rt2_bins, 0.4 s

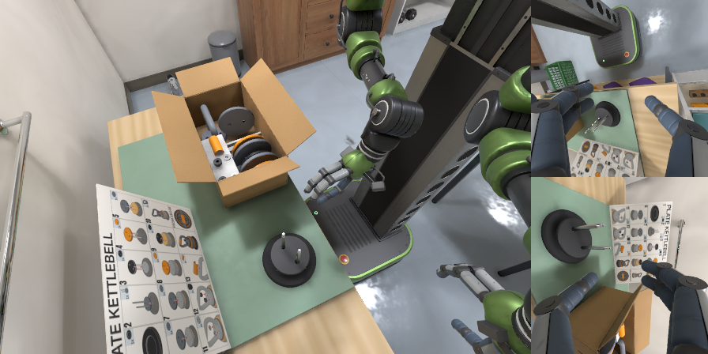R 364 94 232, 88 10 -47, 47 3 88, 59, tips 0 -39 146, 12 38 147, -12 38 147. L 264 391 263, -15 -40 -90, 30 85 -43, 70, tips 0 44 145, 12 -43 147, -12 -43 147. Base. Camera 575 333 776, -18 -52 -83, -92 40 -5

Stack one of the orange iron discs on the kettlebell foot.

0 139 83 149 134 157 77 135 128 128 128 128 128 128 128 128 128 128 128 128 128 128 128 113 128 128 128 128 128 128 128 128 128 128 128 128
